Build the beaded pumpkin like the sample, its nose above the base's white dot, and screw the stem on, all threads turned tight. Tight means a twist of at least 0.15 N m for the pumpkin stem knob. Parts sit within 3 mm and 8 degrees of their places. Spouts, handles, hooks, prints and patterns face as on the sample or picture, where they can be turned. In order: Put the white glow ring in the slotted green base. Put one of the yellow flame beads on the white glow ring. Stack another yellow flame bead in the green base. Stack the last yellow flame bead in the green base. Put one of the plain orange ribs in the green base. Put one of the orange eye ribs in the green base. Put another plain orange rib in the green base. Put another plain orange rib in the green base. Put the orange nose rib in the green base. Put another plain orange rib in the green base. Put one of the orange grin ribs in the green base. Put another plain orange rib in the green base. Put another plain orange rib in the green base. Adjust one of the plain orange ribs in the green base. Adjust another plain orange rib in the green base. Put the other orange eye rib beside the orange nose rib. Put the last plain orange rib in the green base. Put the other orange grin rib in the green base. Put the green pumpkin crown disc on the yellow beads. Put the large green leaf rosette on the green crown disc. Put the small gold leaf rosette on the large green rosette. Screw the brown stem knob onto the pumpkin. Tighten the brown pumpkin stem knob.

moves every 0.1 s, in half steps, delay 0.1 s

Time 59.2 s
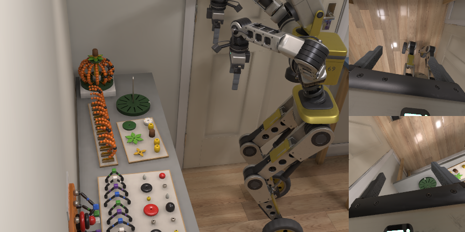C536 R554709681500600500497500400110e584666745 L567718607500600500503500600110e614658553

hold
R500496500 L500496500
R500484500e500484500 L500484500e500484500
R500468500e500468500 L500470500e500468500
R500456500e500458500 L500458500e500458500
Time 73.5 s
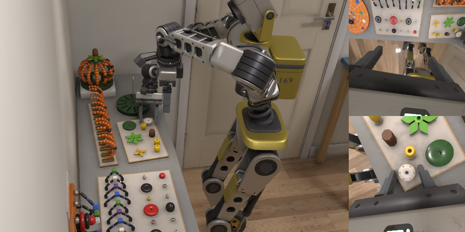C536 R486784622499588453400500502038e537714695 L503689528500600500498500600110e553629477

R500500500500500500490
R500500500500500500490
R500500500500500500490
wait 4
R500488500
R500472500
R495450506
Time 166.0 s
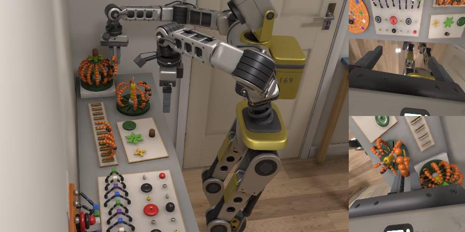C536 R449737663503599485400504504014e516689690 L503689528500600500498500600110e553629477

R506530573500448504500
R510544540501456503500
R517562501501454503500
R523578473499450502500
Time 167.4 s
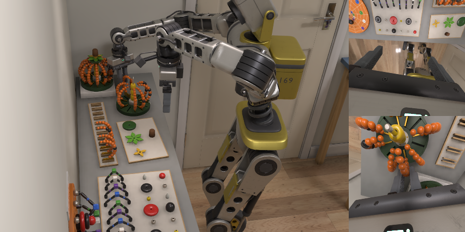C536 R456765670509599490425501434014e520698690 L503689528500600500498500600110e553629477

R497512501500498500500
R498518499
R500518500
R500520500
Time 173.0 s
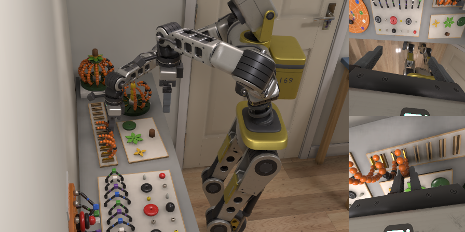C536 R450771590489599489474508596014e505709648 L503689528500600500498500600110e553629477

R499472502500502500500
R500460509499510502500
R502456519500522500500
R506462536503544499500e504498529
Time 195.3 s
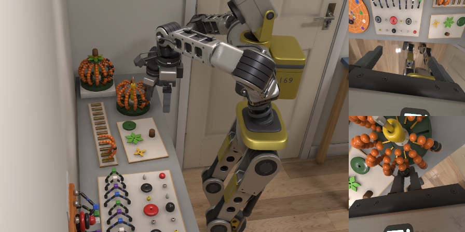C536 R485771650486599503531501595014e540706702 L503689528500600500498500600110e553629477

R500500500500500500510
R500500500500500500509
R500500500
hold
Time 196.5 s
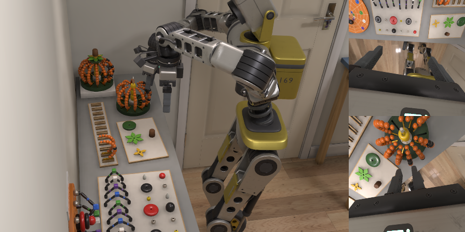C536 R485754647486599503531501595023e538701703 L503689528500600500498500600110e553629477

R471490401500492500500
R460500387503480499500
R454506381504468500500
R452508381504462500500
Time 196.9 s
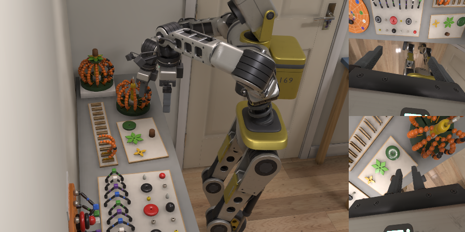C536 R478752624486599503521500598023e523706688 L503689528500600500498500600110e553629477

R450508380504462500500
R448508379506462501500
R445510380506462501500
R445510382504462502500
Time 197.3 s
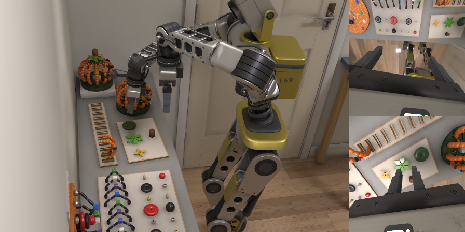C536 R468754598486599504493495600023e508707664 L503689528500600500498500600110e553629477

R450510389502468501500
R456510400502480501500
R465510422
R477508450499498502500
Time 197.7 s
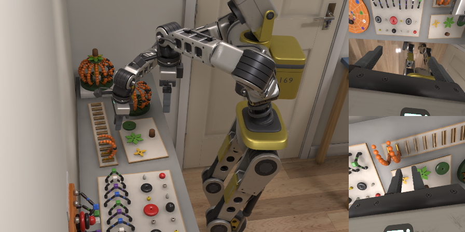C536 R458755575486599504474492596023e503703638 L503689528500600500498500600110e553629477

R486506474
R493504490
hold
hold
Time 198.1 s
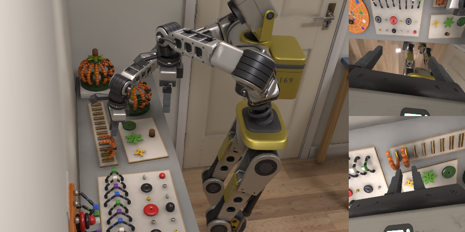C536 R456756570485599503474493596023e503701629 L503689528500600500498500600110e553629477

R498514504
R497532507
R498550508
R499556506
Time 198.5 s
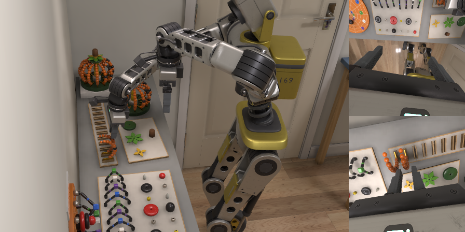C536 R455761571485599503474493596023e503702629 L503689528500600500498500600110e553629477

R498550504
R500538500
R501520498
R500508500
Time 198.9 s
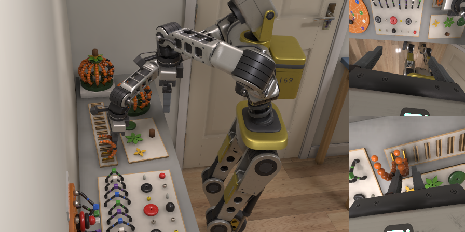C536 R455771571485599503474493596023e505706627 L503689528500600500498500600110e553629477

hold
hold
R500498500502500501477
hold
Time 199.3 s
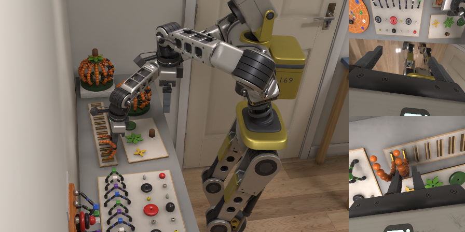C536 R455771571485599503474493596019e506707627 L503689528500600500498500600110e553629477

hold
hold
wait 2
R500486500
R500470500
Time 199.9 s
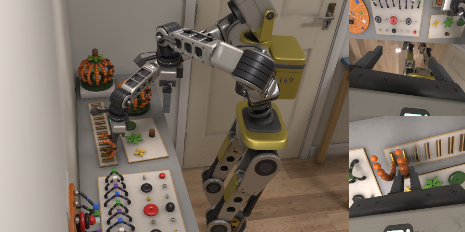C536 R455771571485599504474492596014e506706627 L503689528500600500498500600110e553629477

R498448504498494499500
R496434509498486499500
R490432526500472500500
R483442545500456500500
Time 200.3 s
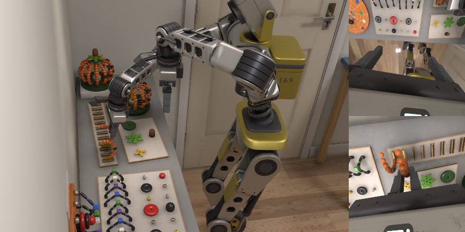C536 R454759573484599502466493594014e503703631 L503689528500600500498500600110e553629477

R474458565498438499500
R469470576499424497500
R469482581499420497500
R469486581499420497500
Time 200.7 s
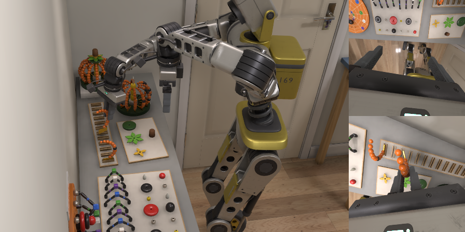C536 R449750587486599494426494567014e501698646 L503689528500600500498500600110e553629477

R470492583499418497500
R469492585498418499500
R469492585500418500500
R471494586501418498500
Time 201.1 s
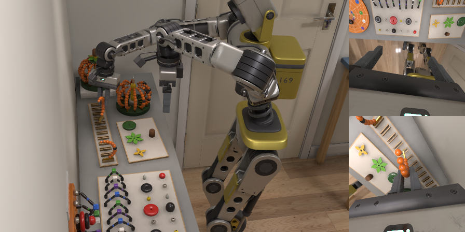C536 R442748605494599486401495513014e502694657 L503689528500600500498500600110e553629476

R473494587501418498500
R477494588501418498500
R478494589503418499500
R482494591503418499500
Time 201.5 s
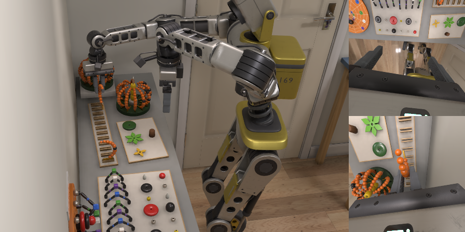C536 R437747622503599485408497461014e501691660 L503689528500600500498500600110e553629477

R487496591503418499500
R493498591503418499500
R508506587503422499500
R522514576503426499500
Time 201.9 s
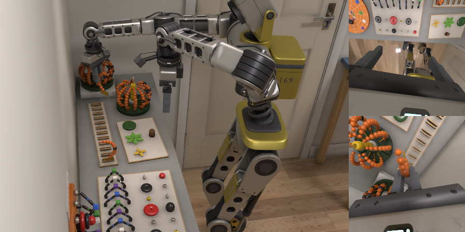C536 R434746644511599492453498412014e499686654 L503689528500600500498500600110e553629477

R537530554503432499500
R548538529502438501500
R553550509500446500500
R555564495501454498500
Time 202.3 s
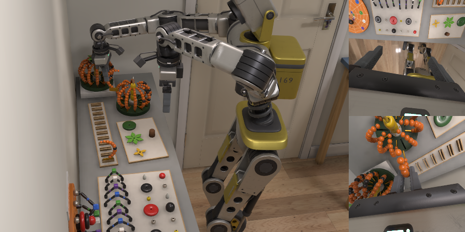C536 R442753654513599500500500400014e504689668 L503689528500600500498500600110e553629477

R543562489501468498500
R523546493500484500500
R506526496
hold
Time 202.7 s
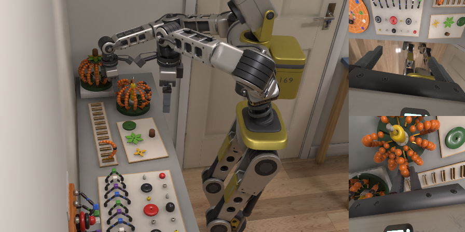C536 R450765653514599503520500402014e508695675 L503689528500600500498500600110e553629477

hold
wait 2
R500500500
R502506501
R503512499498500499500
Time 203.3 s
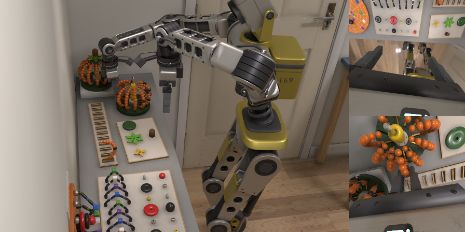C536 R449765653514599503520500402014e509696675 L503689528500600500498500600110e553629477

R503518499
R501520498
R500520500498500499500
R499518502
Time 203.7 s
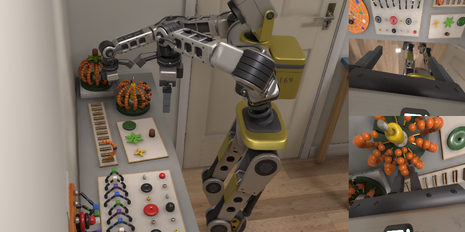C536 R450769652514599502520499402014e509698674 L503689528500600500498500600110e553629477

R500512500498500499500
hold
hold
R500500500500500500510
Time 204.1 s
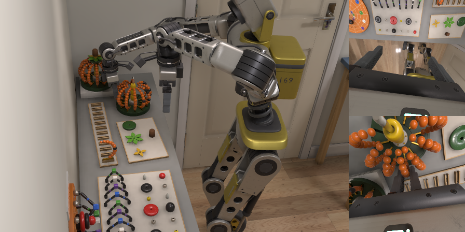C536 R450771653514599501520498402014e509699673 L503689528500600500498500600110e553629477

R500500500498500499509
R500496500
R500486500
R500468500
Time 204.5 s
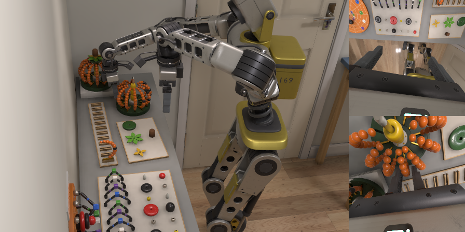C536 R450771653515599500520497402023e509699673 L503689528500600500498500600110e553629477

R501444498500502500500e503484517
R499424497500506500500
R501414489500522500500
R502412477500540500500
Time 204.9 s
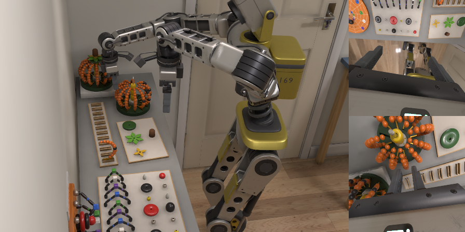C536 R450758652514599500516498401023e509695677 L503689528500600500498500600110e553629477

R503428460500558500500
R505448443498572499500
R505472427498578499500
R505490418498580499500
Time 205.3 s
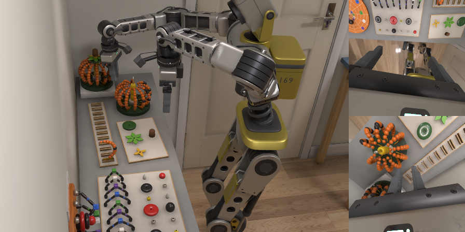C536 R451743642512599493470497405023e509690678 L503689528500600500498500600110e553629477

R506502417498580499500
R505510418497580501500
R504514420499580502500
R506516421499580502500
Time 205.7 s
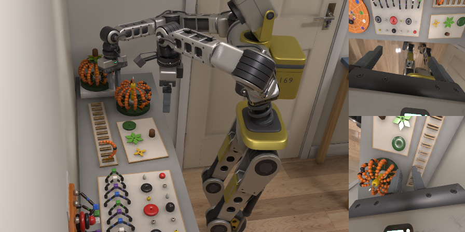C536 R452744624506599486422496438023e507692675 L503689528500600500498500600110e553629477

R506518421499580502500
R505518423499582502500
R505518423499582502500
R505516423499580502500
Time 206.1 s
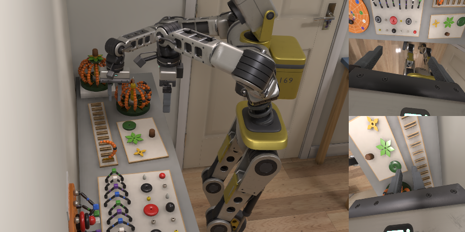C536 R453748607496599486400495493023e505696668 L503689528500600500498500600110e553629477

R505516423500580500500
R505516423500580500500
R506516426499580502500
R506514426501580503500
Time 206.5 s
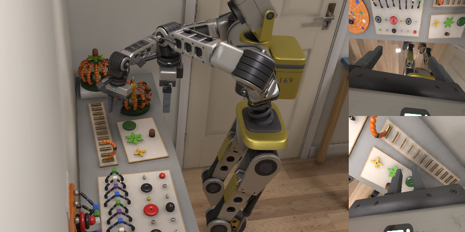C536 R454751590488599491414494550023e503699656 L503689528500600500498500600110e553629477

R507512424502580501500
R508512422502578501500
R508514420501566503500
R509514423499552502500
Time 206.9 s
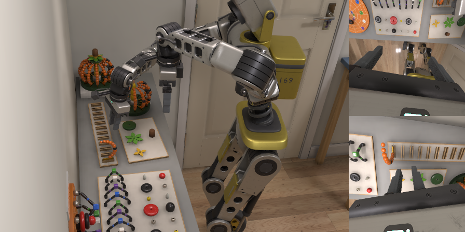C536 R456754574485599501455493589023e502701638 L503689528500600500498500600110e553629477

R508510440500530500500
R505508460500512500500
R500504480
hold
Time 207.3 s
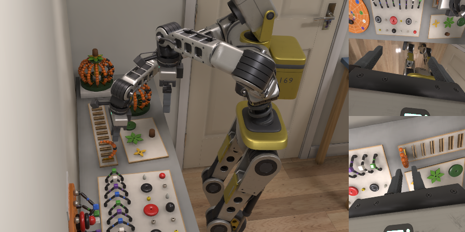C536 R458757562485599504474492596023e504700622 L503689528500600500498500600110e553629477

hold
hold
R499514502
R498530504
R500548504
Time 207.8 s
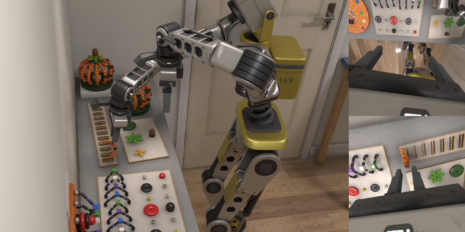C536 R458758562485599503473492596023e505700621 L503689528500600500498500600110e553629477

R500558504
R498552504
R499538502
R500520500
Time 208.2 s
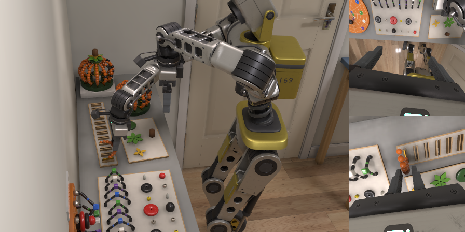C536 R457769563485599503473493596023e507705619 L503689528500600500498500600110e553629477

hold
hold
R500498500500500500477
hold
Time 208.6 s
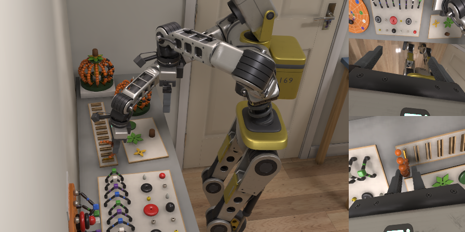C536 R457771563485599503473493596023e508705619 L503689528500600500498500600110e553629477

hold
hold
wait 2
R501486498
R501468498e497496507
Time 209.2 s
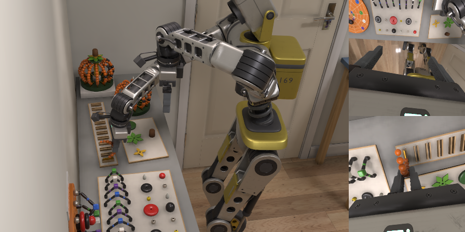C536 R457771563485599503473492596014e507705619 L503689528500600500498500600110e553629477

R502444510
R503426528
R506412558
R511408585500496500500
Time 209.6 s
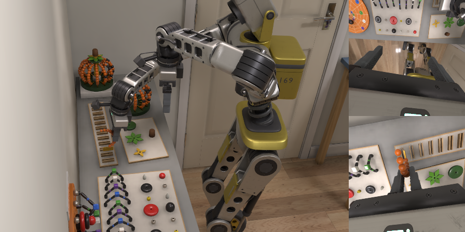C536 R458760565484599503473492596014e505703624 L503689528500600500498500600110e553629477

R516414604499488497500
R519424612499482497500
R520432618499476497500
R523438621499472497500
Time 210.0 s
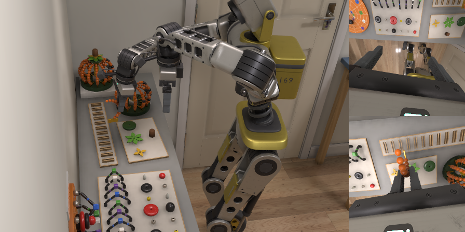C536 R461739589484599501464494593014e502699649 L503689528500600500498500600110e553629476

R524444624499472497500
R525450626499472497500e543466621
R527456627499470497500e554462617
R529460628499470497500
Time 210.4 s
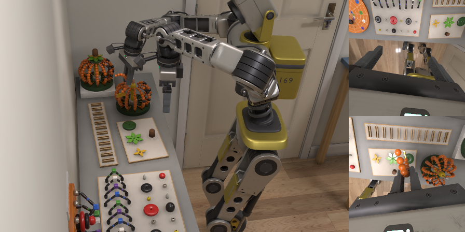C536 R466728616485599496445495583014e508694675 L503689528500600500498500600110e553629476

R530464631499470497500
R532468631499470497500
R533476632499470497500
R532482631499470497500
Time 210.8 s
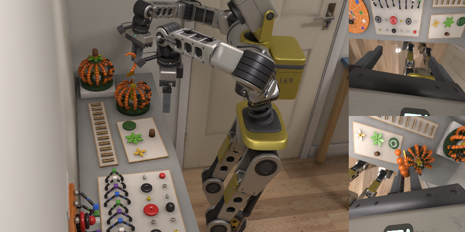C536 R473720644488599492428496569014e524688697 L503689528500600500498500600110e553629477

R530492631499472497500
R527504623499474497500
R518522599499476497500
R507542570500480500500
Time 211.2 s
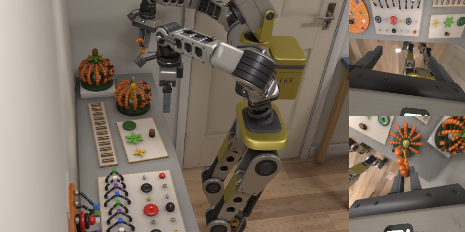C536 R479719672491599489415498553014e543683710 L503689528500600500498500600110e553629477

R494570537501480498500
R484594510501478498500
R479614488500480500500
R479626479500482500500
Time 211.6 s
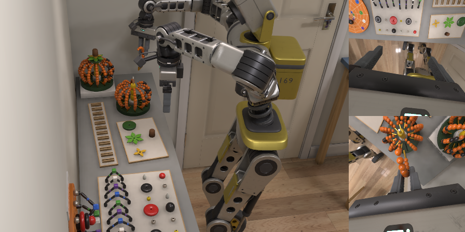C536 R477736678494599488408500539014e547685711 L503689528500600500498500600110e553629477

R483620479500488500500
R490604484500494500500
R494576493
R499550497
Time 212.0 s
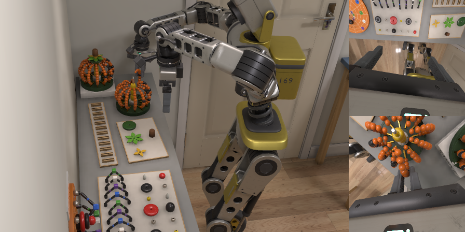C536 R474761674496599487405501532014e543694708 L503689528500600500498500600110e553629477

R499524497
hold
R499500502
hold
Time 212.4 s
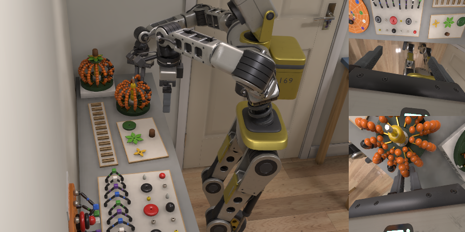C536 R474765674496599487405500532014e542696707 L503689528500600500498500600110e553629477

hold
R503506499
R503512499
R500516500
